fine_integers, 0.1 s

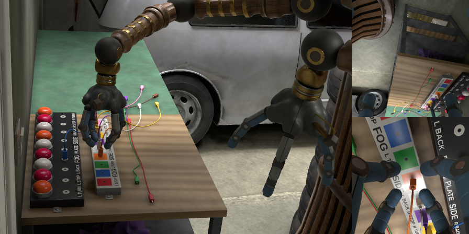R 737 -156 101, 5 15 -99, 47 -87 -11, 47, tips 0 -33 179, 34 0 179, 0 34 179, -34 0 179. L 394 367 322, 5 -20 -98, 53 83 -15, 195, tips 0 110 179, 110 0 179, 0 -110 179, -110 0 179. Base. Camera 891 1336 885, -23 -88 -42, -97 21 10
73693,-15567,10066,-29116,-7239,-1298,4748,0,-3341,17879,3350,24,17850,-21,3367,17856,-3371,20,17867,39447,36721,32211,8299,29111,-2804,19540,0,10978,17881,10985,0,17878,0,-10984,17878,-10984,2,17878,0,0,0

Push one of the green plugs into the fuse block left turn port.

70469,-15324,12665,-27502,-7465,-2223,4753,0,-3398,17873,3361,23,17846,-1,3397,17832,-3369,52,17867,39459,36756,32208,8298,29115,-2779,19540,0,10978,17881,10986,0,17878,0,-10986,17877,-10985,2,17878,-17,-1,2
